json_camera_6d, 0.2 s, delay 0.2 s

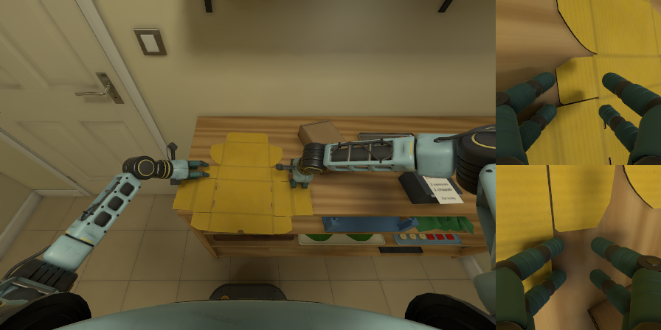R 183 40 734, 2 26 97, 4 -96 26, 24, tips 19 -21 131, 19 20 131, -19 20 131, -19 -21 131. L -178 23 725, 56 7 83, 82 -16 -54, 44, tips 19 30 131, 19 -30 131, -19 -31 131, -19 30 131. Base. Head 0 54. Camera 1503, 0 -58 -81
{"right": {"position": [0.183, 0.040, 0.734], "rotation": [-0.999, -0.038, 0.030, 0.044, -0.965, 0.260], "gripper": 0.024, "thumb": [0.019, -0.021, 0.131], "index": [0.019, 0.020, 0.131], "middle": [-0.019, 0.020, 0.131], "ring": [-0.019, -0.021, 0.131]}, "left": {"position": [-0.178, 0.023, 0.725], "rotation": [-0.100, -0.984, 0.146, 0.823, -0.164, -0.543], "gripper": 0.044, "thumb": [0.019, 0.030, 0.131], "index": [0.019, -0.030, 0.131], "middle": [-0.019, -0.031, 0.131], "ring": [-0.019, 0.030, 0.131]}, "base": [0.000, 0.000, 0.000], "head": [0.001, 0.949]}

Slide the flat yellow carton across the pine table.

{"right": {"position": [0.181, 0.063, 0.718], "rotation": [-1.000, -0.010, 0.011, 0.013, -0.964, 0.265], "gripper": 0.025, "thumb": [0.019, -0.022, 0.132], "index": [0.019, 0.020, 0.131], "middle": [-0.019, 0.020, 0.131], "ring": [-0.019, -0.022, 0.132]}, "left": {"position": [-0.179, 0.057, 0.703], "rotation": [-0.130, -0.980, 0.153, 0.824, -0.193, -0.533], "gripper": 0.044, "thumb": [0.019, 0.031, 0.131], "index": [0.019, -0.030, 0.131], "middle": [-0.019, -0.032, 0.132], "ring": [-0.019, 0.030, 0.131]}, "base": [0.000, 0.000, 0.000], "head": [0.002, 0.949]}
